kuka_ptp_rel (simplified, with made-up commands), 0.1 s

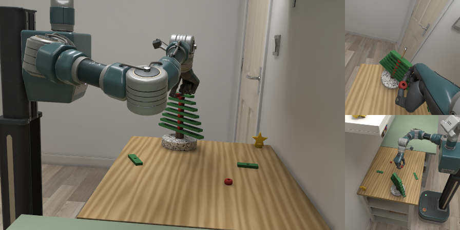R joints 79 28 -69 112 87 -69 24, 421 109 211, -24 11 -96, 46 89 -1, 9, tips 18 29 107, 18 62 108, 7 44 68, -10 41 61, -21 40 55. Torso joints 628. Base. Camera 470 -1115 409, -5 98 -21, 100 6 5

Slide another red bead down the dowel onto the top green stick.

PTP_REL {A1 2.22, A2 -3.07, A3 -0.14, A4 -2.38, A5 -1.54, A6 -0.83, A7 4.41}
GRIP(6.1)
